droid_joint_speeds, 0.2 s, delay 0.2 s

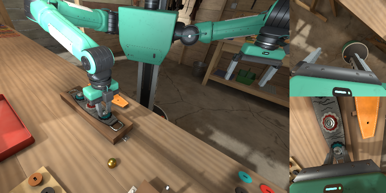R joints 104 15 -109 87 -76 76 5, 612 -14 64, 0 -1 -100, -89 46 0, 27. L joints 6 106 8 118 110 -94 29, 414 474 216, 0 0 -100, 0 -100 0, 110. Torso joints 569. Base. Camera 938 207 430, -78 -16 -60, -27 96 8

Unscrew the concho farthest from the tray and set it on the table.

[-0.12, 0.04, 0.18, 0.02, -0.15, 0.12, -2.21, 1.00, 0.00, 0.00, 0.00, 0.00, 0.00, 0.00, 0.00, 0.00, -0.001, 0.000, 0.000, 0.00]
